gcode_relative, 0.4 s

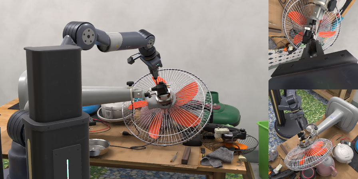R 242 -668 368, 38 -55 -74, 90 5 42, 21. Camera -1120 416 683, 79 -57 -22, -58 -82 1

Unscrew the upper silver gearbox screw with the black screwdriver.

G91 G1 X-0.3 Y0.6 Z-1.0 A28.4 B-17.7 C-44.4 S0.2
